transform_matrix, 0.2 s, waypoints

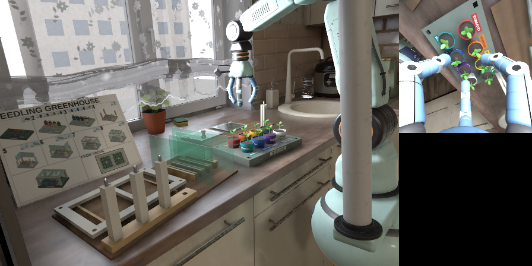R 417 -27 212, 1 -2 -100, 50 -87 2, 55, tips 0 -35 147, 31 18 147, -31 18 147. Base. Camera -236 773 397, 72 -63 -28, -67 -74 -7
matrix: 0.868 0.496 0.008 0.417 0.496 -0.868 -0.020 -0.027 -0.003 0.021 -1.000 0.212; gripper: 0.055; thumb: 0.000 -0.035 0.147; index: 0.031 0.018 0.147; middle: -0.031 0.018 0.147
base: 0.000 0.000 0.000

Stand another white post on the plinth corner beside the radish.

matrix: 0.717 0.698 0.007 0.395 0.698 -0.716 -0.009 0.073 -0.001 0.012 -1.000 0.210
